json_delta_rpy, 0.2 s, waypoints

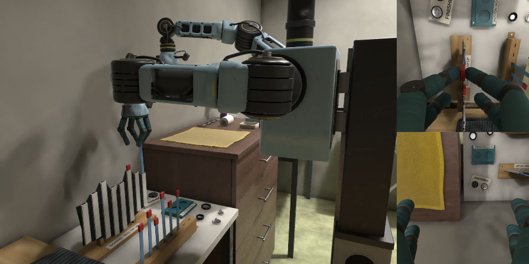R 564 -217 394, 0 0 -100, 0 100 0, 112, tips 19 -66 131, 19 66 131, -19 66 131, -19 -66 131. L 547 18 233, 0 0 -100, -100 1 0, 3, tips 19 9 130, 19 -10 131, -19 -23 131, -19 23 131. Base. Camera -53 731 449, 45 -87 -21, -89 -46 -2

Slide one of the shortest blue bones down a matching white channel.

{"right": {"position": {"x": -0.7, "y": 0.3, "z": -0.8}, "rotation": {"roll": 0.0, "pitch": -0.1, "yaw": 0.0}}, "left": {"position": {"x": 0.0, "y": 0.0, "z": -40.0}, "rotation": {"roll": -0.1, "pitch": 0.1, "yaw": 0.2}, "grip": 0.00, "thumb": {"thumb_x": 0.0, "thumb_y": -1.9, "thumb_z": -1.2}, "index": {"index_x": 0.0, "index_y": 3.9, "index_z": -0.5}, "middle": {"middle_x": 0.0, "middle_y": -0.5, "middle_z": 0.1}, "ring": {"ring_x": 0.0, "ring_y": 0.5, "ring_z": 0.1}}, "base": {"forward": -0.5, "left": 0.2, "turn_left": 0.0}}
